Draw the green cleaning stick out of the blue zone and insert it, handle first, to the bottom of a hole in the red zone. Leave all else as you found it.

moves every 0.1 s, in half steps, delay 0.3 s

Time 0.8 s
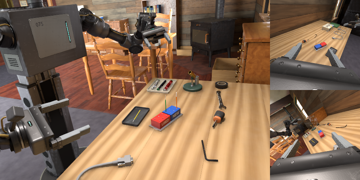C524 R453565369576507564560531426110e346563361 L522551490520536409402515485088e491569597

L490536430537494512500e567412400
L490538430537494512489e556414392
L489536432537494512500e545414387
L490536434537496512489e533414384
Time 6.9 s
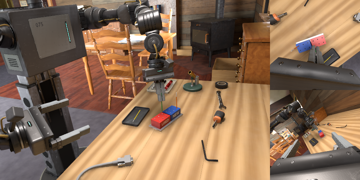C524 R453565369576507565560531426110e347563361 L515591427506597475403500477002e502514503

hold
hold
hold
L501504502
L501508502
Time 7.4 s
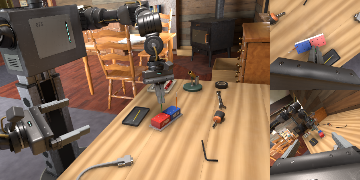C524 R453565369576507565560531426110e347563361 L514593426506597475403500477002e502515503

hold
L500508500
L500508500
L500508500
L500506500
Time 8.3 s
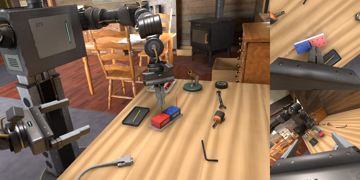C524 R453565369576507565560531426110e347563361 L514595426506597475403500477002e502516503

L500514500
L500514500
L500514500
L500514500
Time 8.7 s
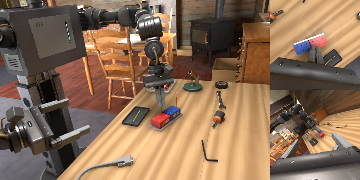C524 R453565369576507565560531426110e347563361 L514597427506597475403500477002e502518503

L500514500
L500512500
L500512500
hold
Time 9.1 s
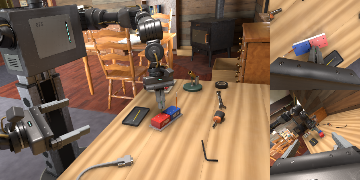C524 R453565369576507565560531426110e347563361 L514599426506597475403500477002e502519503

hold
L500502500
hold
hold
hold
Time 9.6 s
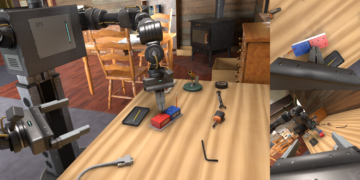C524 R453565369576507565560531426110e347563361 L514600426506597475403500477002e502520502

L500502500500500500516
hold
hold
hold
hold
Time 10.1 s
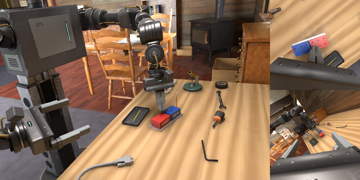C524 R453565369576507565560531426110e347563361 L514600426506597475403500477002e502520502

hold
L501498502
L499488504
L498472509
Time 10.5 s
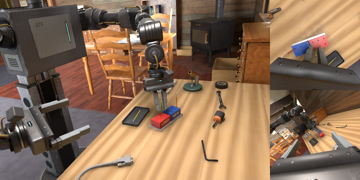C524 R453565369576507564560531426110e346563361 L514600426506597475403500477018e502520502

L498452513
L497434518499500502500
L496414522
L496408522500500500516e506418527
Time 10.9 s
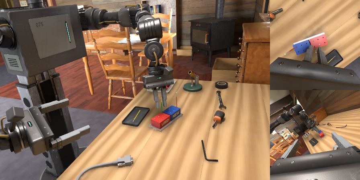C524 R453565369576507565560531426110e347563361 L514597427506597475403500477018e502518503

L495414520e498410521
L494428516500500500527e494422516
L495444512
L498464509
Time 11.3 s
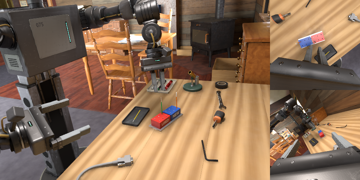C524 R453565369576507565560531426110e347564361 L513578432506596474403500477031e504503510

L502484506
hold
hold
hold
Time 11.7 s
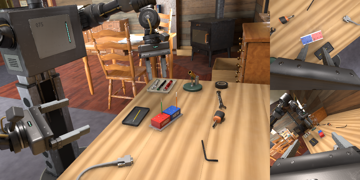C524 R453565369576507565560531426110e347564361 L513569434506596474403499477045e504496512

hold
hold
hold
hold
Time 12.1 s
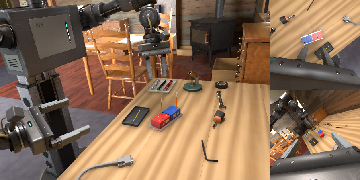C524 R453565369576507565560531426110e347564361 L513569434505597474403499477045e504496512

hold
hold
hold
hold
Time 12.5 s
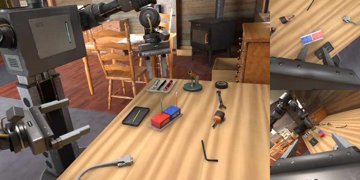C524 R453565369576507565560531426110e347564361 L513569434505596474403499477045e504496512

hold
hold
hold
hold
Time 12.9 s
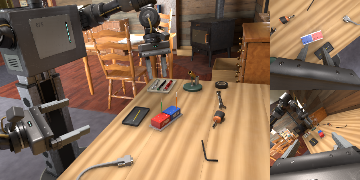C524 R453565369576507565560531426110e347564361 L513569434505596474403499477045e504496512

done
